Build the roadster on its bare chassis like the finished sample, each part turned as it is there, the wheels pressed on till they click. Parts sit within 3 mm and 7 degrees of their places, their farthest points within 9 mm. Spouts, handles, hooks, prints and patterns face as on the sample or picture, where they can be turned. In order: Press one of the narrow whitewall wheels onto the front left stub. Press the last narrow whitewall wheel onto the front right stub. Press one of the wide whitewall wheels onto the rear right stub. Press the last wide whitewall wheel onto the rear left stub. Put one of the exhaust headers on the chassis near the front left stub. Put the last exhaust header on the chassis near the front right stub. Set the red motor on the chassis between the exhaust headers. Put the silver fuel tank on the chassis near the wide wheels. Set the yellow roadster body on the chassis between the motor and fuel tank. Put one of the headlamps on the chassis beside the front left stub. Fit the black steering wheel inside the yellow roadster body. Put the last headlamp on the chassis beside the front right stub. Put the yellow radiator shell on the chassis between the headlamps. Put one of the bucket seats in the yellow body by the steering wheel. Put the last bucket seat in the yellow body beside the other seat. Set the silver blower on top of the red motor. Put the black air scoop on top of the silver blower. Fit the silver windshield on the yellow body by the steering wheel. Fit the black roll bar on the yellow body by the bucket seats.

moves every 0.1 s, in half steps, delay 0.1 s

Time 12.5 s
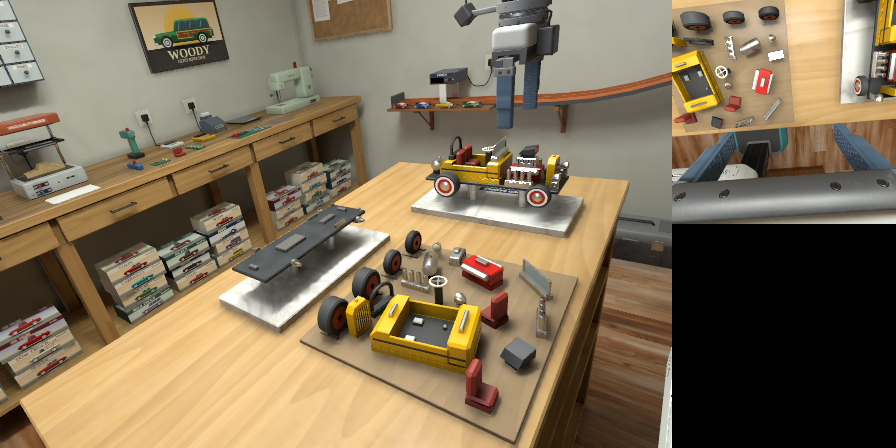C526 R564544402501600499563500578110e586449320

hold
R492508506501500502500
R479518513
R460540527505500506500
R440560541510500511460
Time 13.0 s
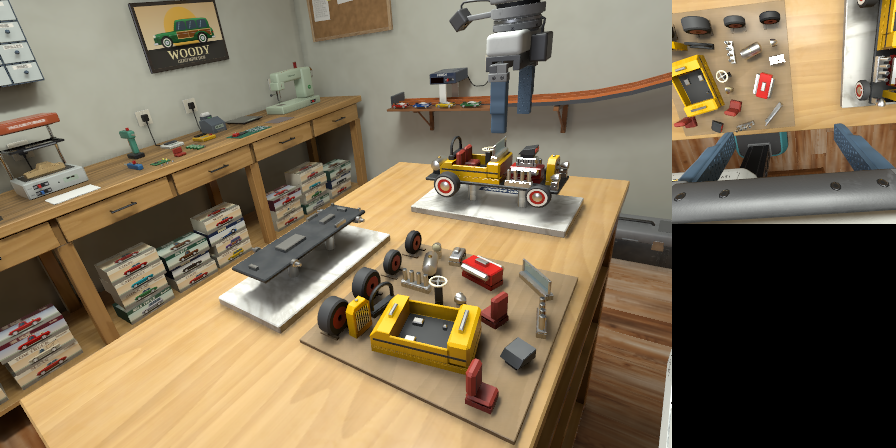C526 R561547404500600500563500578110e585449322

R426576548512500514460
R418584555513500516463
R418590555513498516500
R420592554512498514500
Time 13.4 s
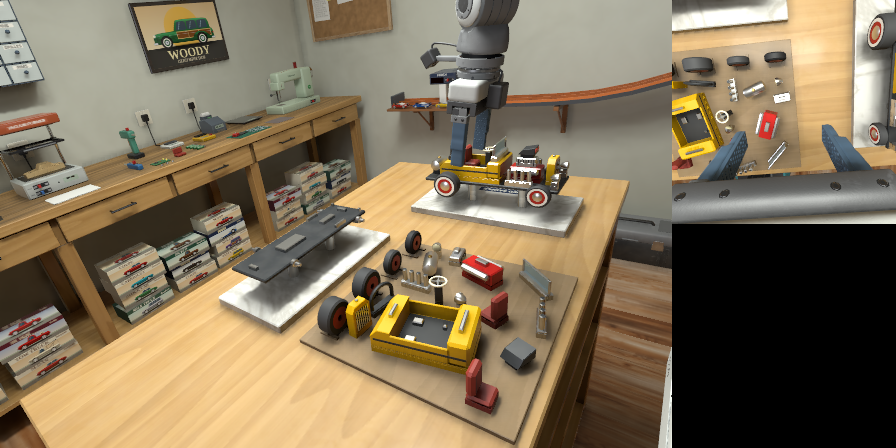C526 R546563414490599508563500578079e579453334

R423594552512500514500
R425598551513500516500
R433600545512500514500
R445600537510500511500
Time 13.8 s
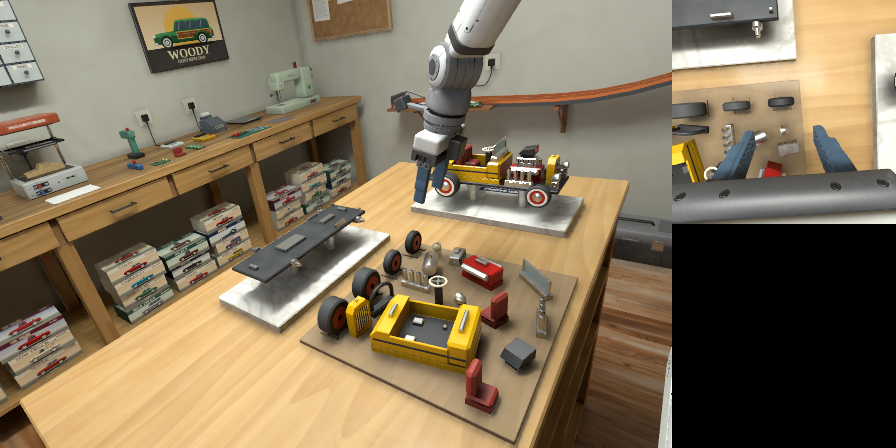C526 R530583425480597516562500578064e570462350

R462586526
R478564513
R491536504
R498514501501500502500
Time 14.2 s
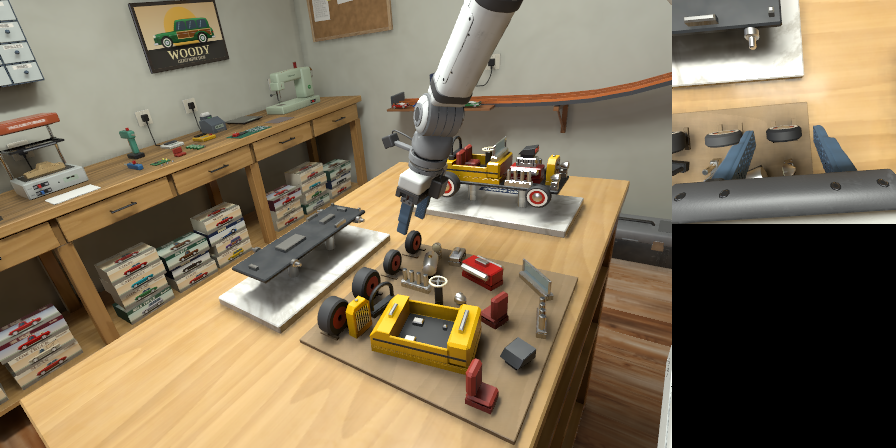C526 R523599429477596518562500578064e563472362

hold
hold
R500502500
R500516500
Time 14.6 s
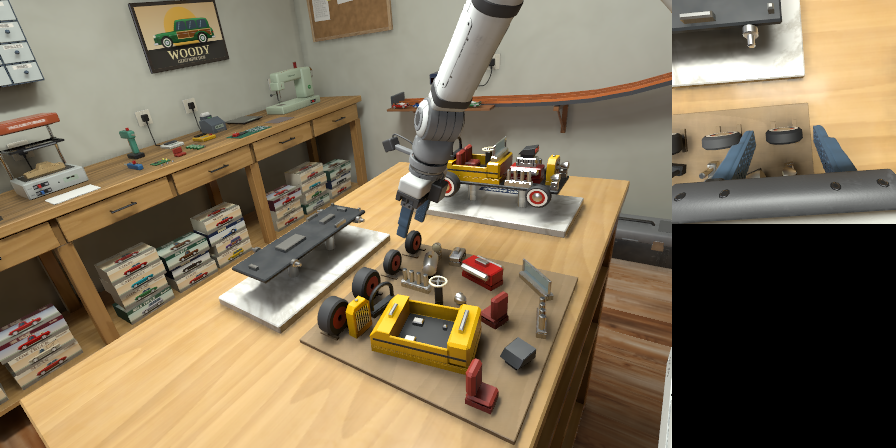C526 R523600429476595519562500578064e562474363

R497532499
R497546499
R500552500
R502542499
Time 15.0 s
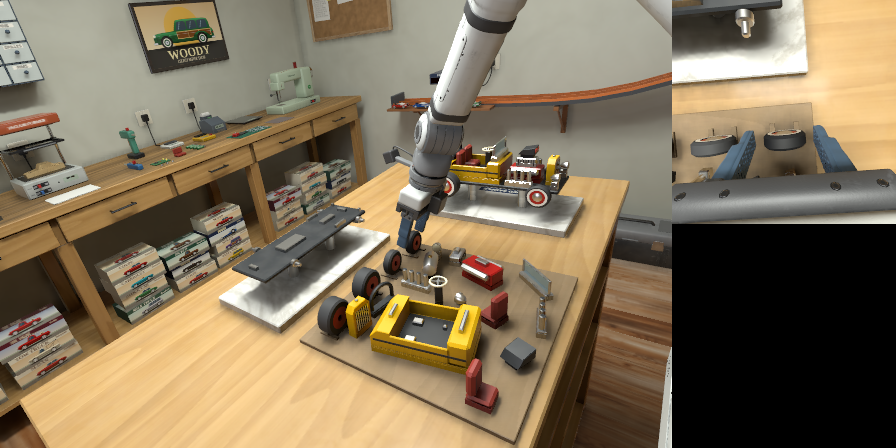C526 R522607429476595519562500578064e561477366

R500526500
R500510500
R500504500
hold
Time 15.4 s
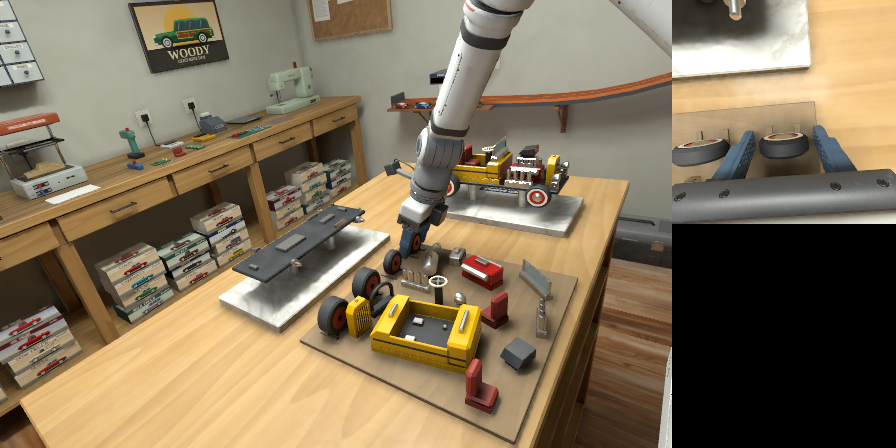C526 R522612429476595519562500578064e559480369

R500500500500500500460
R500500500500500500460
R500500500500500500460
R500498500500500500460
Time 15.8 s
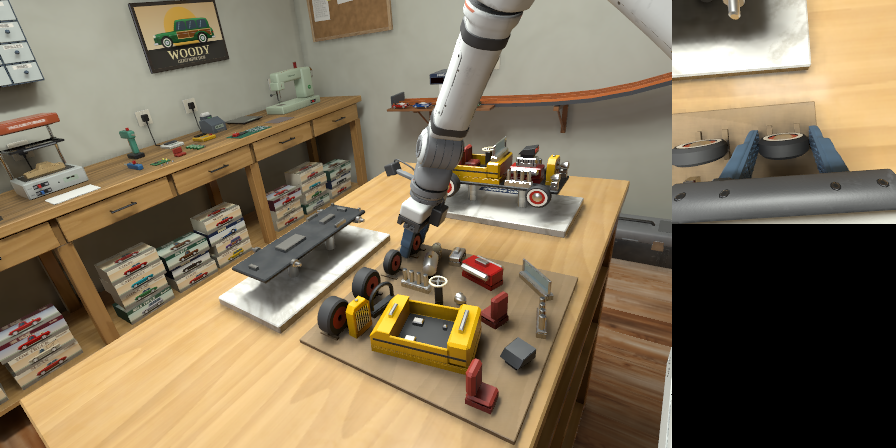C526 R522612429476595519562500578051e559481369

R502498499500500500490
R502498499500500500490
R500500500500500500490
hold
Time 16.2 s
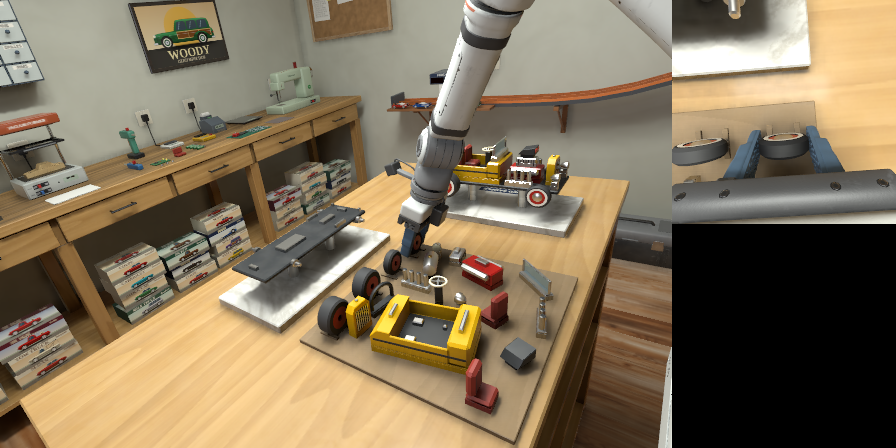C526 R523612429476595519562500578049e559480369

hold
hold
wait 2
R498482501
R493460504
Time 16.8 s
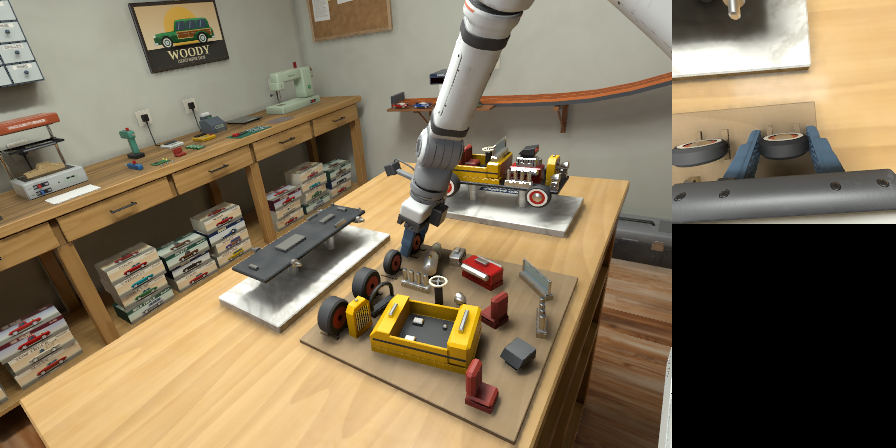C526 R522612429476595519562500578049e559481369

R474432515
R454416530
R435412544
R421418553
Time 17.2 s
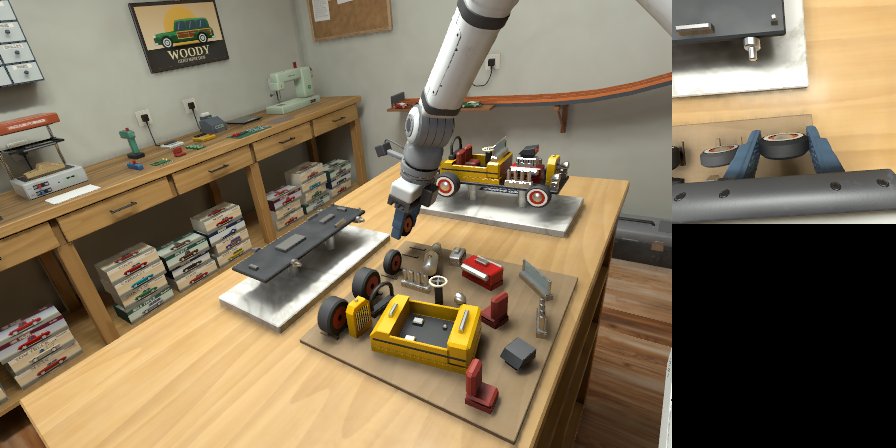C526 R516598434476595519562500578049e559476364

R411432558
R404442564
R399456566
R398466569
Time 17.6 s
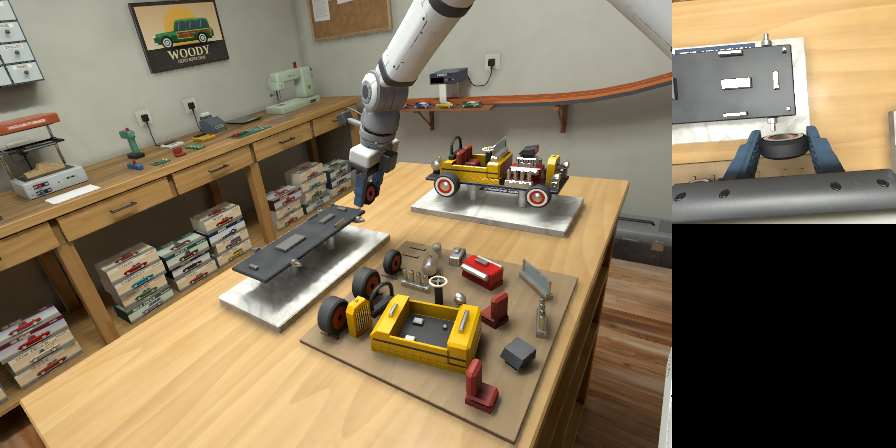C526 R500585445477596519562500578049e553480366

R395484571
R396502570501502502500
R409530559
R426550548
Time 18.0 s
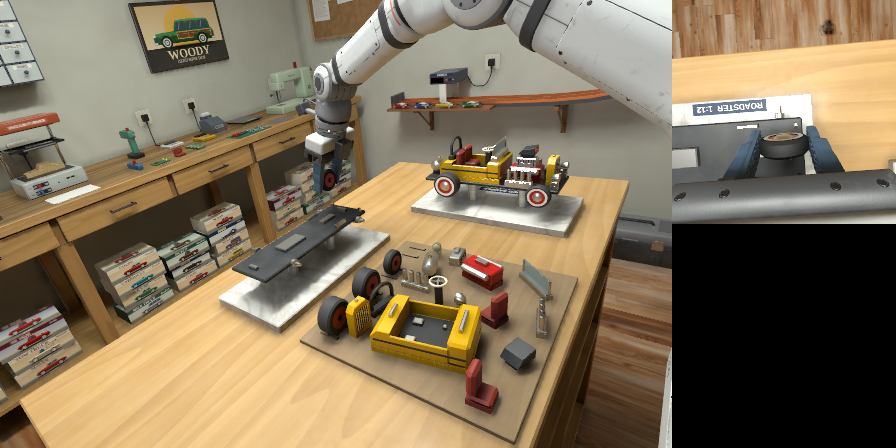C526 R478582459477596518563500578049e542499375

R447566533
R470574520
R490566507
R502544499
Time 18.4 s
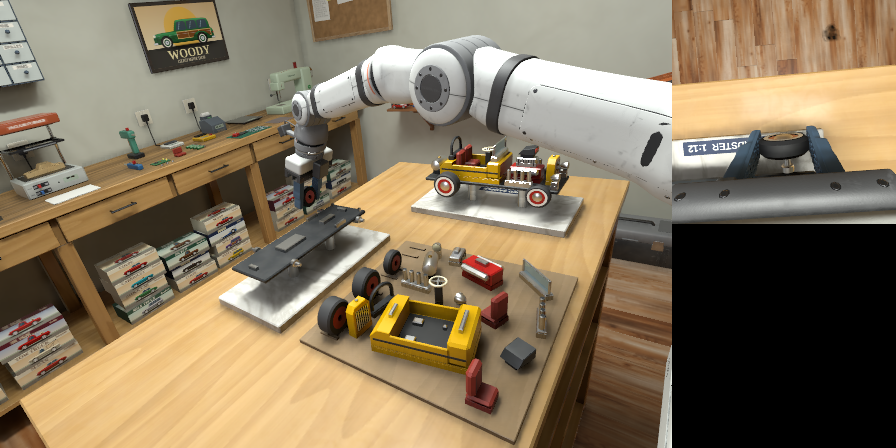C526 R467595467477596519563500578049e534525381

R505522497
R505508497
hold
hold
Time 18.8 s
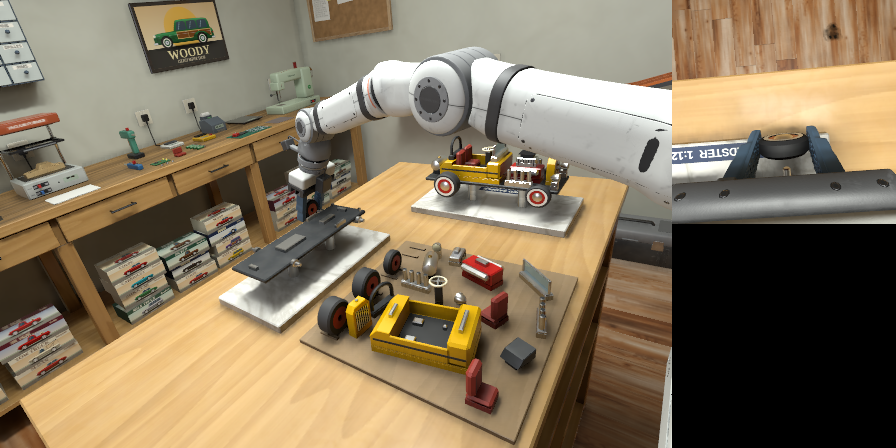C526 R467601467477595519563500578049e534526381

hold
hold
R504500496
R511500490
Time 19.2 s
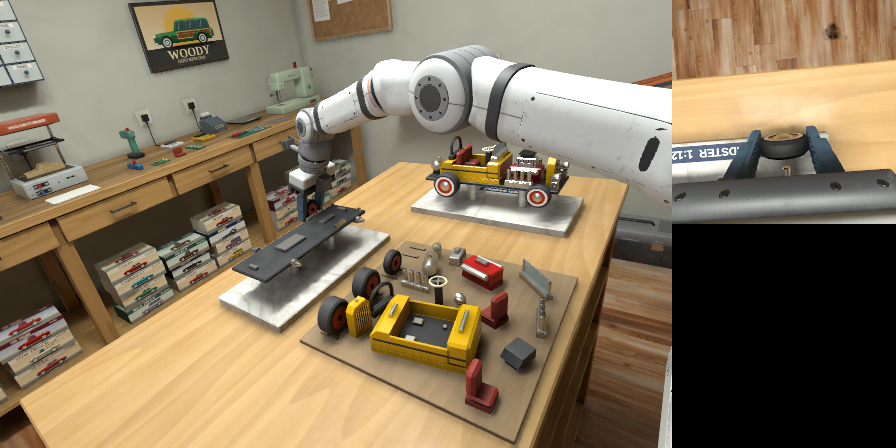C526 R467601467477595519563500578049e534526381

R516500487
R518500487
R516500487
R516498487
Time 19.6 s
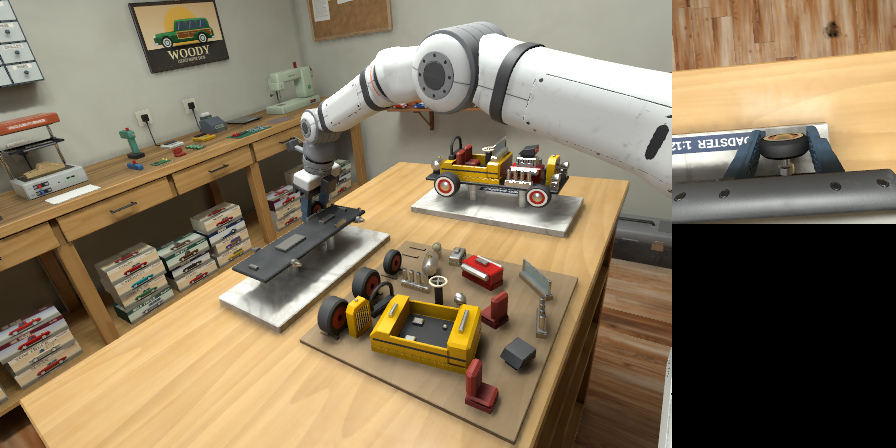C526 R470602464477595519563500578049e535519380

R514500488
R511500490
R509504491
R514506488
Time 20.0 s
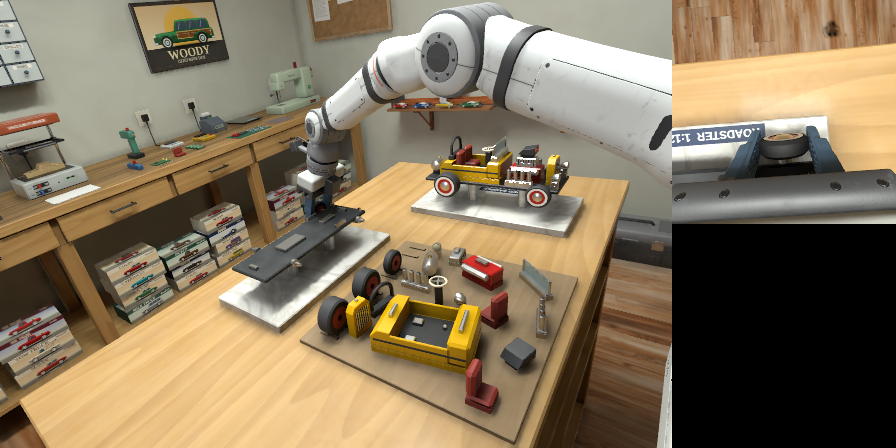C526 R472602463476595520563500578049e537514379

hold
R512506489
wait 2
R504502496
R498500501
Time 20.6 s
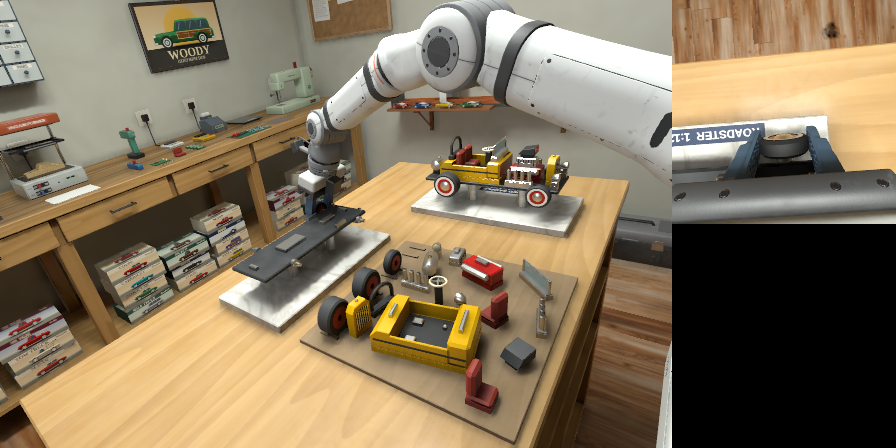C526 R473602462476595520563500577049e537512379

R496500502
hold
hold
R498500501500500500510
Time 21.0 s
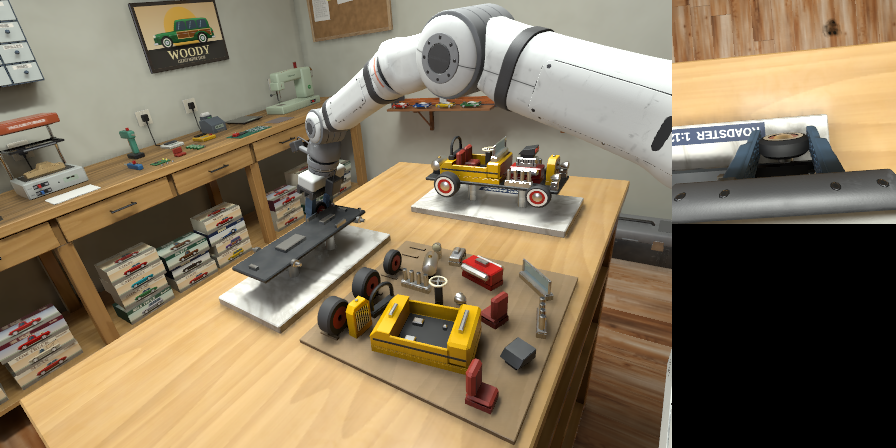C526 R473602462477595519563500577049e536515379

R500500500500500500509
hold
hold
hold
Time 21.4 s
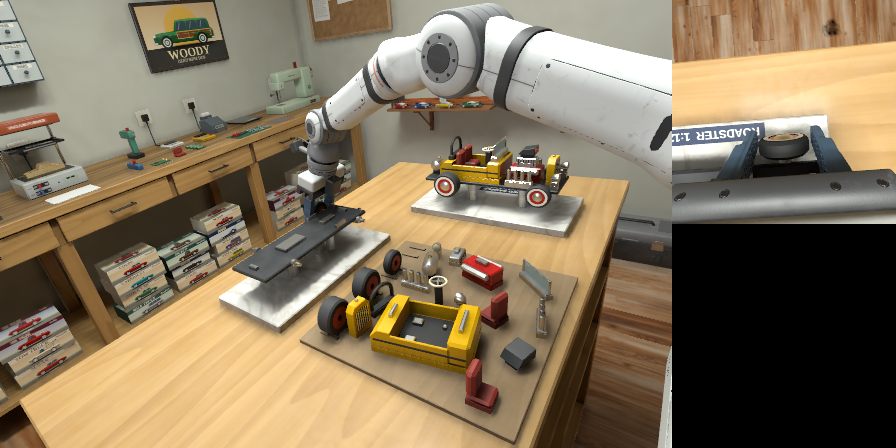C526 R473602462477595519563500577058e536514379

hold
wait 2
R499480498
R499460498
R503436496
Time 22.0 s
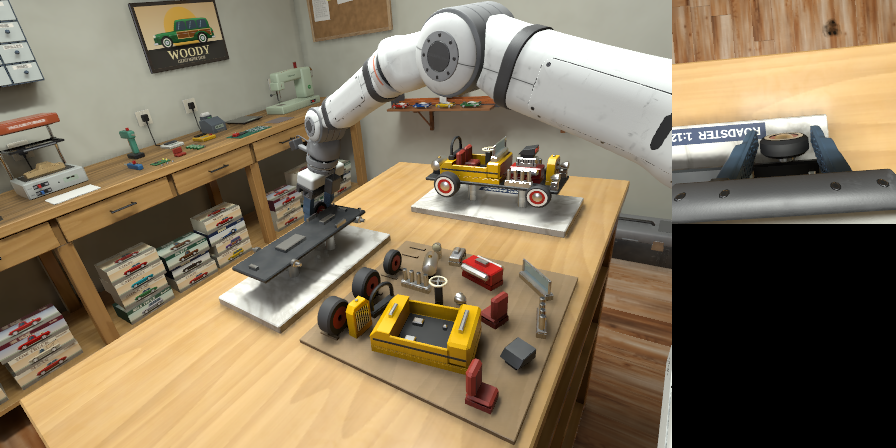C526 R472599462477595519563500577058e537514379

R509424491
R526420467496500496500
R547428438491500491506
R565452411489498488500
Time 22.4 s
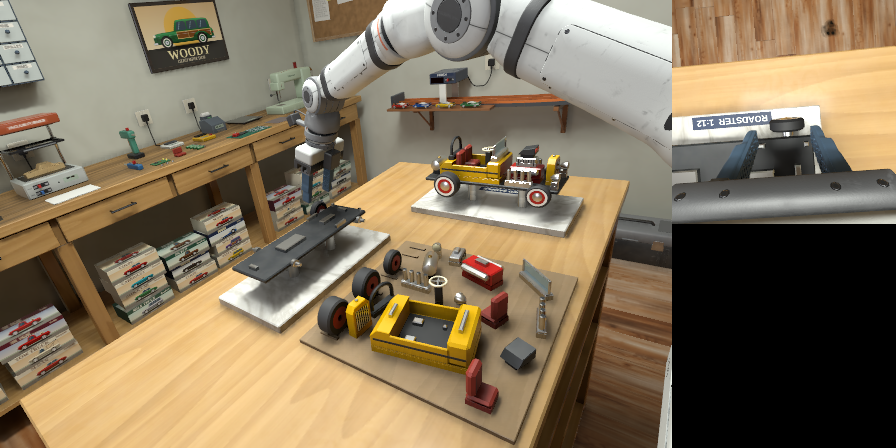C526 R476584458478596517563500577058e539504375

R576480397487498484500
R582506392487500482500
R582522392487500482500
R581538394486498485500
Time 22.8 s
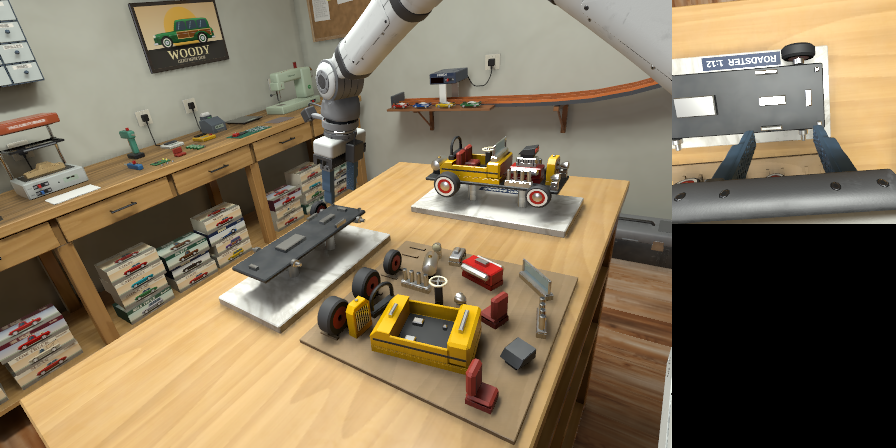C526 R491581437489599510563500578064e546484364

R577550399486498485500
R570564411488500486500
R557570427492500488500
R537564452495500494500
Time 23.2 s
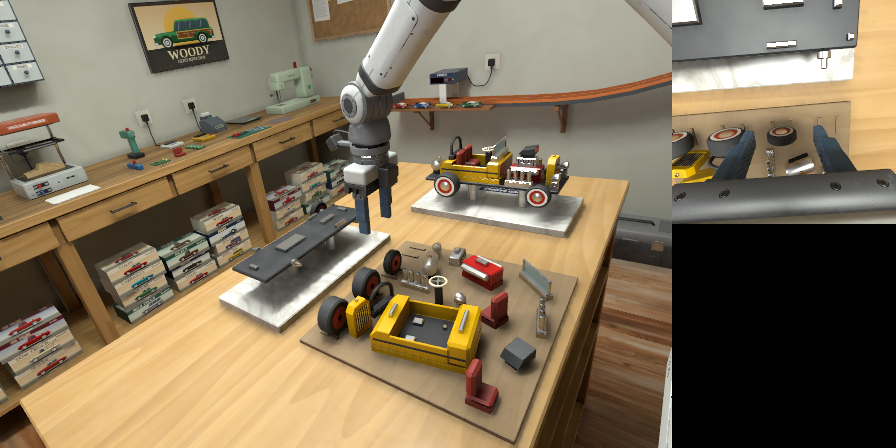C526 R508594415499600501562500578064e550475357

R517548476
R505526493
R501510497499500498500
R500500500
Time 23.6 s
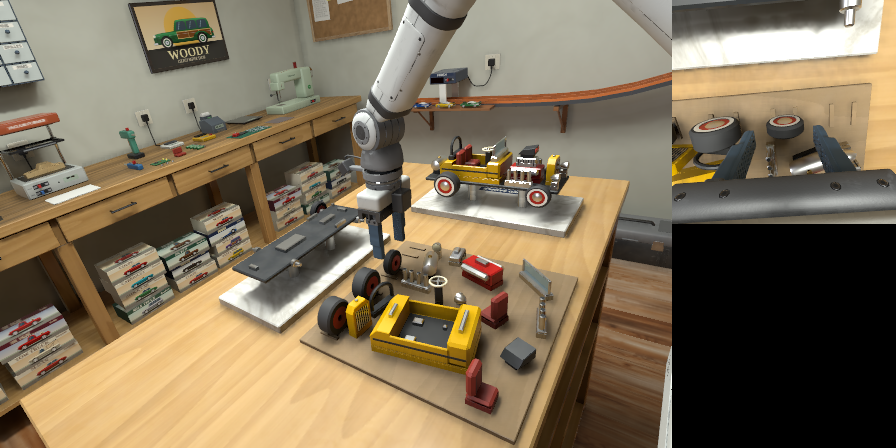C526 R510600412500600500562500578064e549476359

hold
hold
hold
R501516502
R503532501
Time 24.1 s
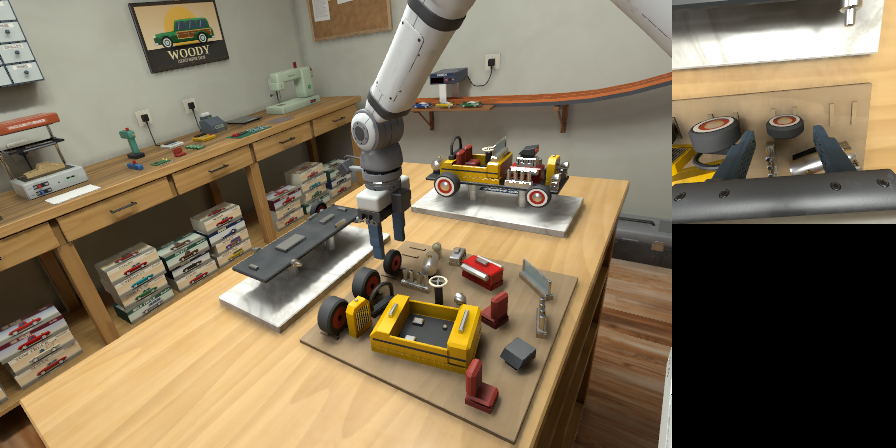C526 R510600412501600499562500578064e549476359

R503546501
R502550499
R500540500
R500526500
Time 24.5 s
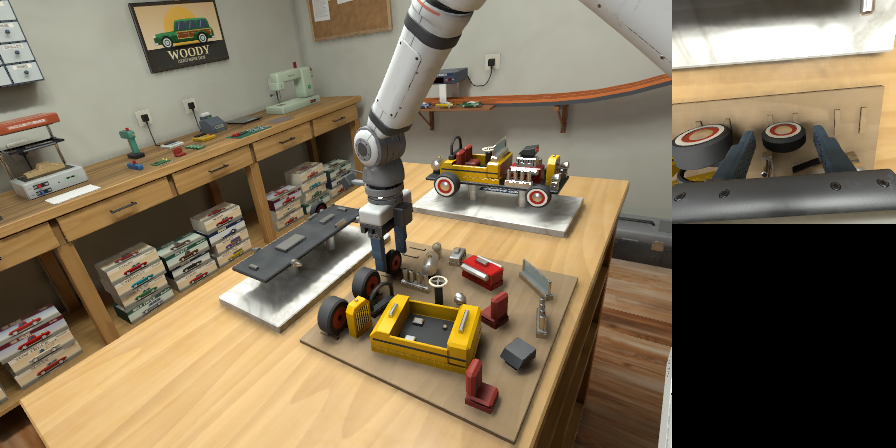C526 R510609412501600499562500578064e547481362

R500512500
hold
hold
R502498499500500500460
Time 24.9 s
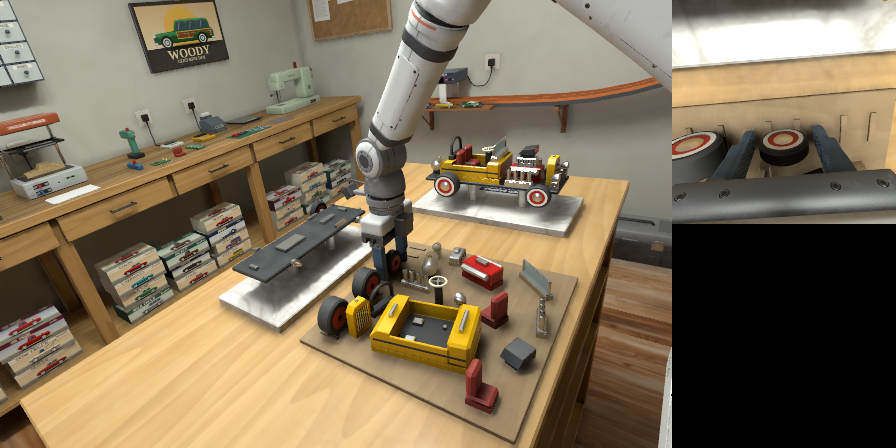C526 R510613412501600499562500578064e546483364

R502498499500500500460
R500498500500500500460
R500500500500500500460
R500500500500500500460
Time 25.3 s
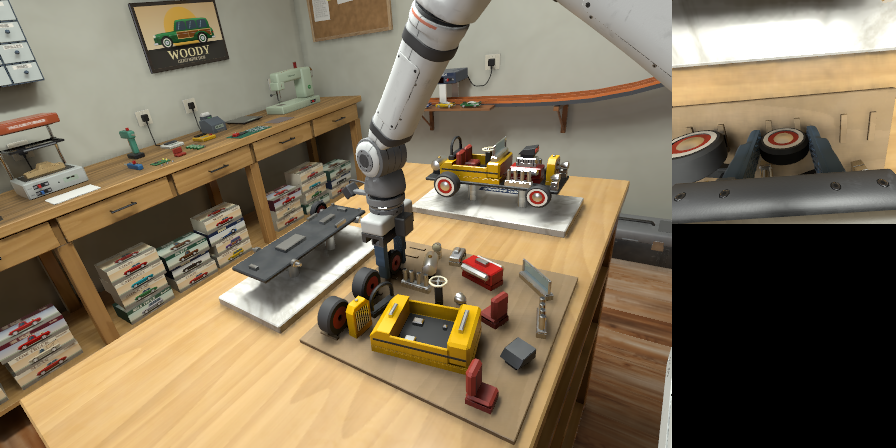C526 R510612412501600499562500578050e546483364

R500500500500500500490
R500500500500500500490
R500500500500500500490
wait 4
R500482500
R499462503500506500500
R496450511500526500500
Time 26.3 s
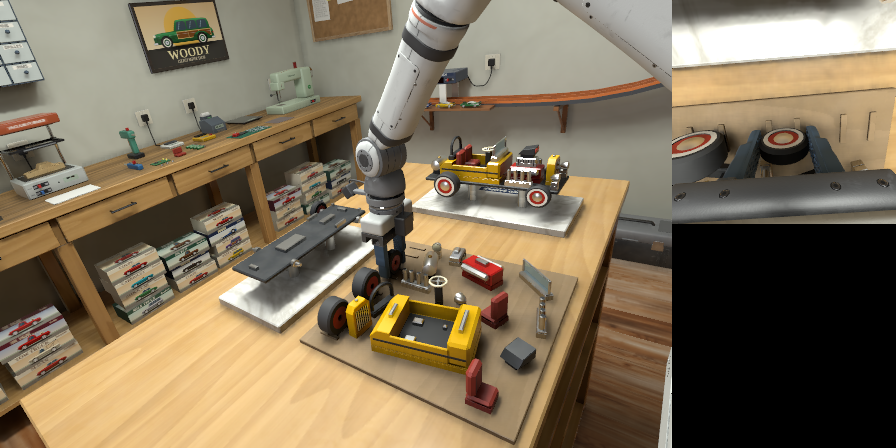C526 R510611412501600499562500578049e546482363

R496450518500550500500
R493458521500572500500
R493466521500584500500
R494474523500590500500
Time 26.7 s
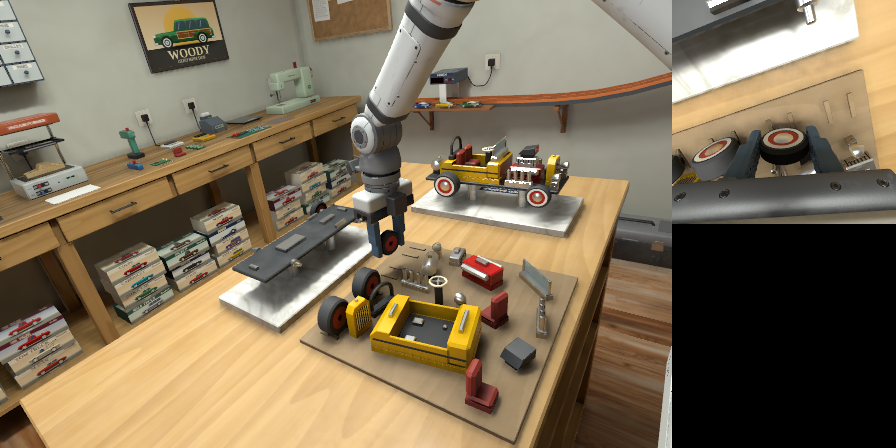C526 R509602415500600499584500554049e548479361

R494478523500592500500
R494482523500592500500
R492482524500592500500
R492486524500592500500
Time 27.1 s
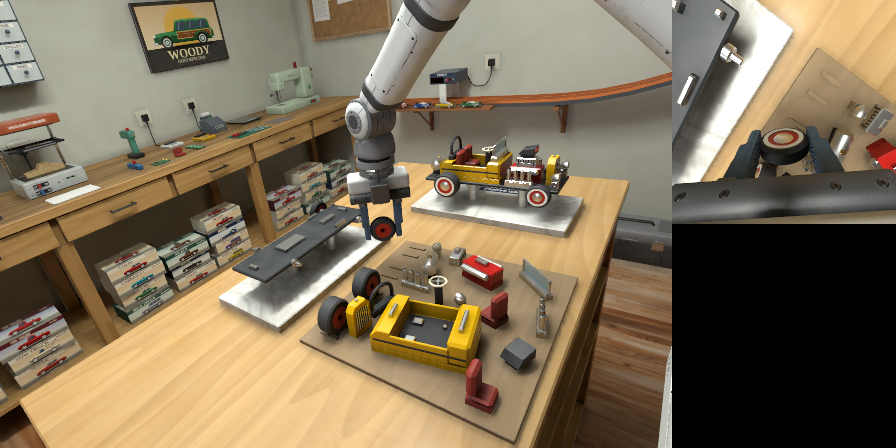C526 R508597420500600500600499492049e549479361

R490488525500592500500
R492490524500592500500
R492492524500592500500
R492494524500592500500
